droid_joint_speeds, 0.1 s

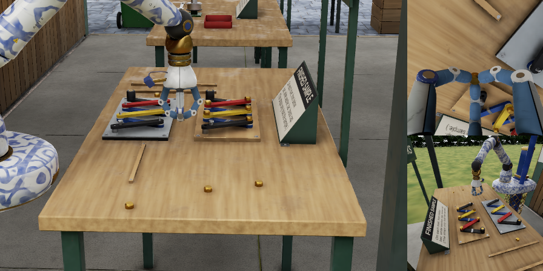R joints -16 40 22 88 -18 56 -50, 507 267 933, 1 -1 -100, -6 100 -1, 13, tips 0 -15 132, 12 7 132, -12 7 132. Torso joints 538. Base. Camera 637 -1426 1491, -4 94 -34, 100 4 0

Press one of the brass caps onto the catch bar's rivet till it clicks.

[-0.43, 0.08, 0.01, -0.10, -0.03, 0.03, 0.43, 1.00, 0.000, 0.000, 0.000, 0.000, 0.000, 0.000, 0.000, 0.000, 0.000, 0.000, 0.000, 0.000, 0.00]
